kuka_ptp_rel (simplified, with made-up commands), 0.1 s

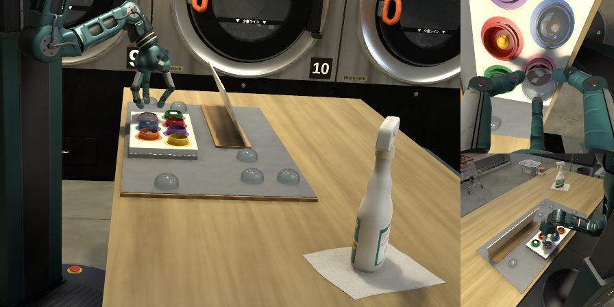R joints -69 -23 134 -30 -84 -133, 201 165 94, 0 0 -100, -95 -31 0, 48, tips 0 -29 152, 29 17 152, -29 17 153. Torso joints 736. Base. Camera 1205 -1396 560, -41 86 -31, 89 45 8

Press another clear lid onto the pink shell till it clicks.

PTP_REL {A1 -0.01, A2 -0.28, A3 -1.40, A4 -0.12, A5 1.45, A6 0.87}
GRIP(32.2)
